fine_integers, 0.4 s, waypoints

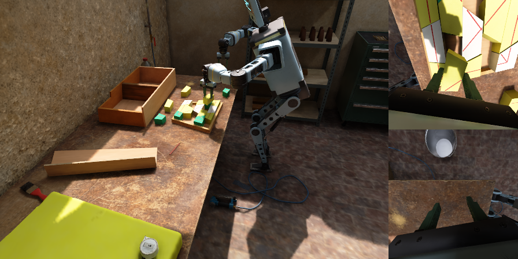R 450 -262 131, 0 0 -100, -98 -21 0, 61. L 461 339 124, 0 0 -100, 94 -35 0, 45. Base. Camera 103 2030 1007, 22 -80 -56, -97 -25 -3
45038,-26200,13115,-24441,19705,-23,6141,46120,33936,12408,25767,17923,-12,4501,0,0,0

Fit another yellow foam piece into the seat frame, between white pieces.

45064,-26204,13152,-24443,19708,-26,6141,46611,38070,12364,22724,21637,-30,4452,12,-13,0
